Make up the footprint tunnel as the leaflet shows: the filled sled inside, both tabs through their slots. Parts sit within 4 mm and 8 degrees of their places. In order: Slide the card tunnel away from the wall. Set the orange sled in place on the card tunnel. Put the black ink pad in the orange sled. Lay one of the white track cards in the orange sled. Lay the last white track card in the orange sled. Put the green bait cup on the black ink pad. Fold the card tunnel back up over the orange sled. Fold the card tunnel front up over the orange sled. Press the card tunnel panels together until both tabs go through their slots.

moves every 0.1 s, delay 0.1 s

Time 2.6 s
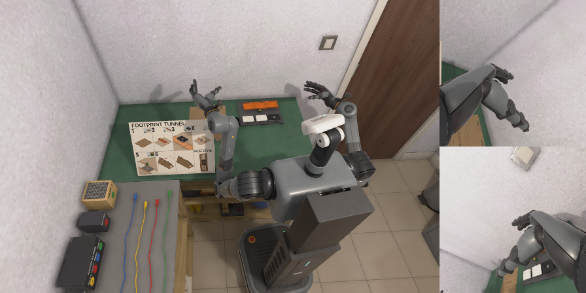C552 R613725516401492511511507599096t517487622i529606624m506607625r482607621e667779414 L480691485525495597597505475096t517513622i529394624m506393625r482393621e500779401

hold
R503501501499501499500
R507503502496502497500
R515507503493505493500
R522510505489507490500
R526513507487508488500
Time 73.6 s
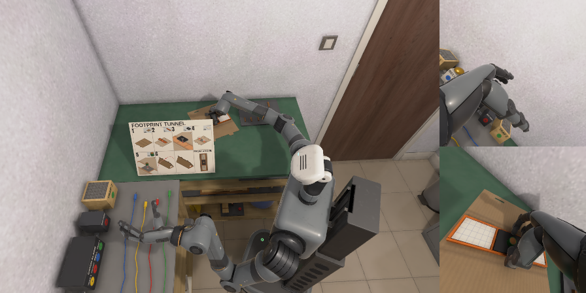C552 R484795531492600496477503597016t517523607i526569609m506544574r487540566e579749480 L428705337435495576576505565096t517513622i529394623m506393625r482393621e508793305

R500490500
R499485500
R499476499
R499466498e502491501
R498459492
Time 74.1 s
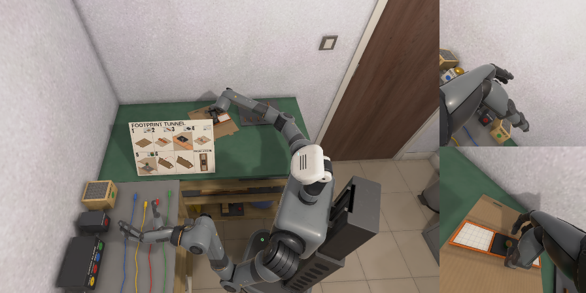C552 R484786530492600496477502597016t517523607i526569609m506544575r487540566e579746481 L427705337435495576576505565096t517513622i529394623m506393625r482393621e508793305

R495455482
R493452474
R491452469
R490453467e507479475
R490454467e505481476
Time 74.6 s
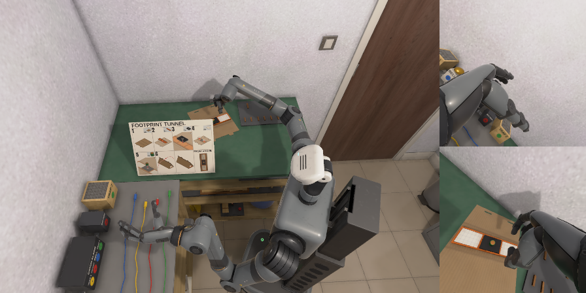C552 R495760525491600496478502597016t517523607i526569609m506544575r487540566e591735483 L428705337435495576576505565096t517513622i529394623m506393625r482393621e508793305

R491454468
R491453468499500500500
R491455469
R492460472
R494469478e499487489
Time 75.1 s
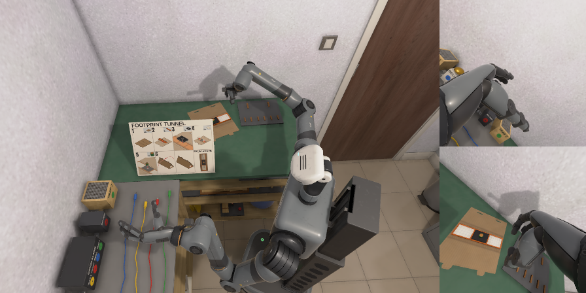C552 R511735517491600496478502597016t517523607i526569609m506544575r487540566e603722481 L428705337435495576576505565096t517513622i529394623m506393625r482393621e508793305

R496479485e499493494
R498489492
R500495497
hold
hold
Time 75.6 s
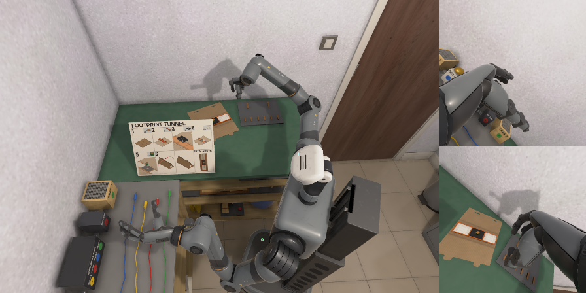C552 R516727514492600496478502597016t517523607i526569609m506544575r487540566e605720480 L427705337435495576576505565096t517513622i529394623m506393625r482393621e507793305

hold
hold
L502498501501500502500
L505495502503500506500
L508493503504500510500
L512490504506499515500e493494506
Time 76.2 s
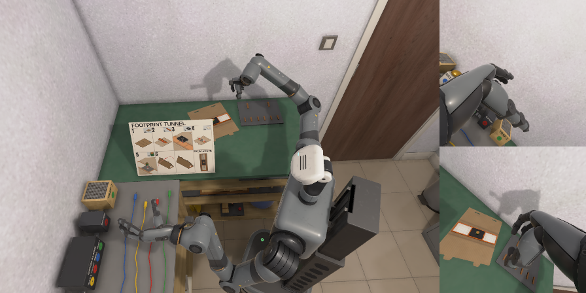C552 R516727514492600496478502597016t517523607i526569609m506544575r487540566e604720480 L427703339435498576575514565096t517513622i529394623m506393625r482393621e506792303

L516487506508499519500e492493508
L519485507510499523500e489491509
L522484507512498527500e486489510
L526484508514496532500e484487511
L529485508516495536500e483484512
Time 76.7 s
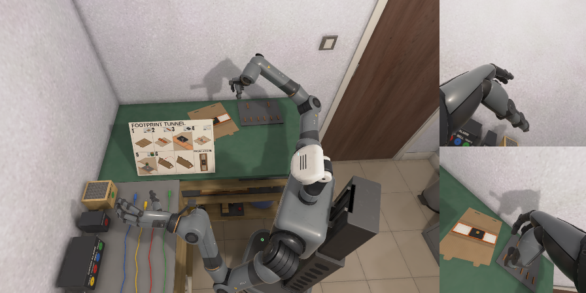C552 R516727514492600496478502597016t517523607i526569609m506544575r487540566e605720480 L425696351430511571562560551096t517513622i529394623m506393625r482393621e499786298

L532486508518495539500e481482513
L534489509520494543500e479479513
L536491510522492547500e478475513
L538495511525491551500e477471513
L540499511529492554500e476467512
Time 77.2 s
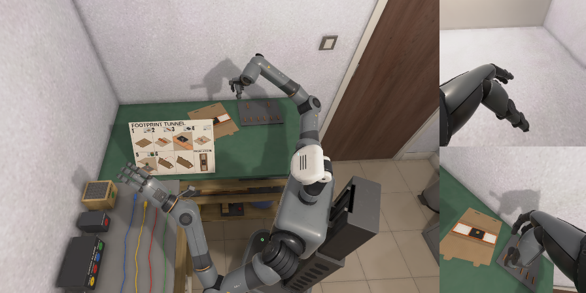C552 R516727514492600496478502597016t517523607i526569609m506544575r487540566e605720480 L423690370414515549511599490096t517513622i529394623m506393625r482393621e490773288

L541504511531493556500e475462511
L541510510531497554500
L538516508529502551500
L533520505526507547500
L527524502521511542500
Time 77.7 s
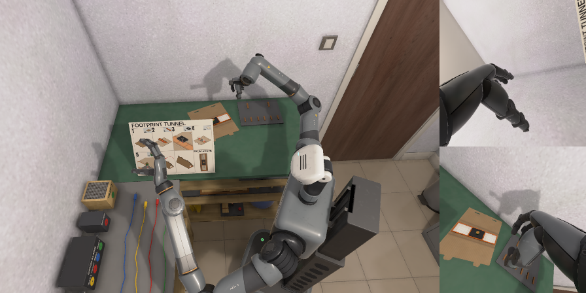C552 R516727514492600496478502597016t517523607i526569609m506544575r487540566e605720480 L422696392412485546452542423096t517513622i529394623m506393625r482393621e482751278

L519527500515514539500
L509528499511516537500
L499529498509516536500
L490529496509516537500e494457497
L484527495512516539500e496454496
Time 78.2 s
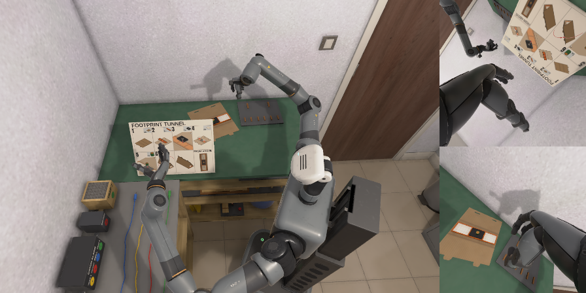C552 R516727514492600496478502597016t517523607i526569609m506544575r487540566e605720480 L425712396435496576429469437096t517513622i529394623m506393625r482393621e481729274

L483524493518517539500e501458497
L489522492524520538500e507463500
R500500500 L498519492529524536500e511466502
L504517491532528535500e515469504
L506516491533531534500e515472503
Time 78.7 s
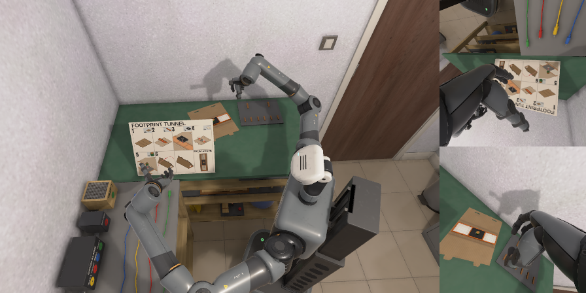C552 R516727514492600496478502597016t517523607i526569609m506544575r487540566e605720480 L429724392467516593457410500096t517513622i529394623m506393625r482393621e482709277

L504515491531532533500e516472502
L499513493528531532500e515473500
L493510495524530531500e514473497
L488508497521529531500e513473495
L483505499518528531500e512475494
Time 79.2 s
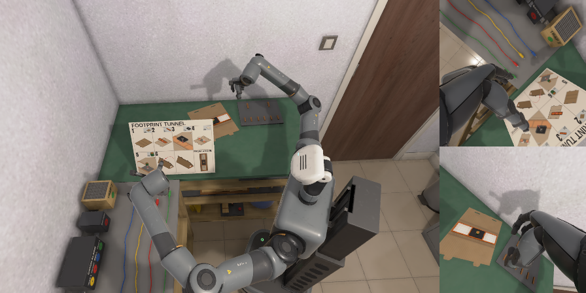C552 R516727514492600496478502597016t517523607i526569609m506544575r487540566e605720480 L433732389503553585532419549096t517513622i529394623m506393625r482393621e485694284

L479502500515526530500e511476492
L476500501512523529500e510478491
L474497502510520527500e508480491
L473494502508518526500e507481490
L473492502506515524500e506483490
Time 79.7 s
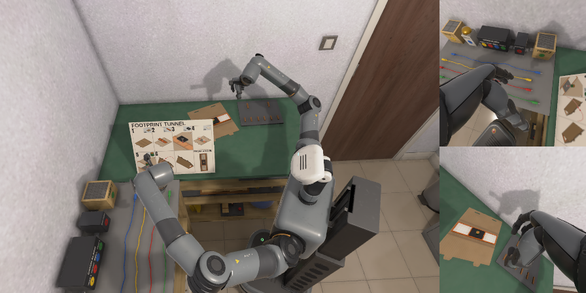C552 R516727514492600496478502597016t517523607i526569609m506544575r487540566e605720480 L430733374509588547575463555096t517513622i529394623m506393625r482393621e490683288

L475491502504513521500e505486491
L477491501503511519500e505487491
L479491501502508516500e504489492
L482491501502506513500e503491493
L486493501501505511500e503493495
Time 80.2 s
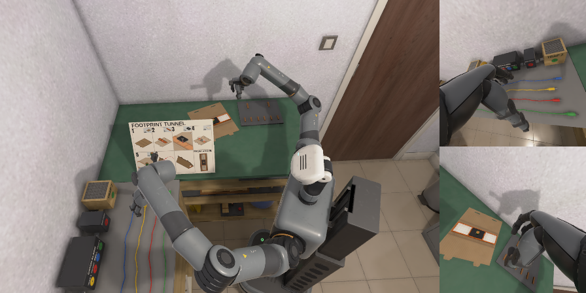C552 R516727514492600496478502597016t517523607i526569609m506544575r487540566e605720480 L426728361504599516588489547096t517513622i529394623m506393625r482393621e495676289

L490495500500504508500e502495496
L494497500500502504500
L497498500500501502500
hold
L500500500
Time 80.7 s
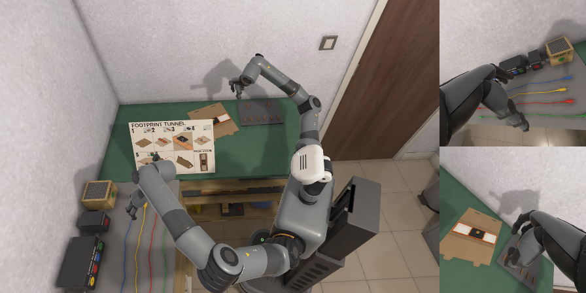C552 R516727514492600496478502597016t517523607i526569609m506544575r487540566e605720480 L426726358503600507590494544096t517513622i529394623m506393625r482393621e496675289

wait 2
R500497500 L500497500
R500490500e500492501 L500490500e500490500
R500482499e500482500 L500482500e500481500
R499476499e500477500 L500476499e500477500
R499473499e500476502 L499473499e500478499
